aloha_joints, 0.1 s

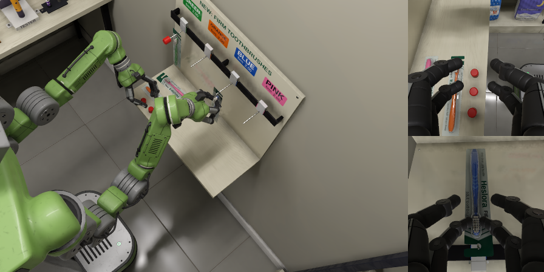R joints -14 17 39 94 38 -131 -35, 647 -103 291, 72 0 -69, 0 100 0, 40, tips 18 -28 147, 18 28 147, -18 11 148, -18 -12 147. L joints 11 -16 97 21 87 -122 40, 539 106 139, 13 -69 -72, -99 -7 -12, 36, tips 18 26 147, 18 -26 147, -18 -26 147, -18 26 147. Torso joints 741. Base. Camera 176 -468 1389, 32 24 -92, 76 -64 10
[0.188, -0.281, 1.687, 0.372, 1.515, -2.124, 0.704, 0.29, 0.018, 0.026, 0.147, 0.018, -0.026, 0.147, -0.018, -0.026, 0.147, -0.018, 0.026, 0.147, -0.238, 0.296, 0.681, 1.634, 0.658, -2.285, -0.617, 0.32, 0.018, -0.028, 0.147, 0.018, 0.028, 0.147, -0.018, 0.011, 0.148, -0.018, -0.012, 0.147, 0.741, 0.000, 0.000, 0.000]

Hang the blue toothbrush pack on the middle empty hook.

[0.188, -0.281, 1.687, 0.371, 1.515, -2.124, 0.704, 0.29, 0.018, 0.026, 0.147, 0.018, -0.026, 0.147, -0.018, -0.026, 0.147, -0.018, 0.026, 0.147, -0.230, 0.344, 0.649, 1.590, 0.633, -2.235, -0.649, 0.32, 0.018, -0.029, 0.146, 0.018, 0.029, 0.147, -0.018, -0.005, 0.140, -0.018, 0.004, 0.140, 0.741, 0.000, 0.000, 0.000]
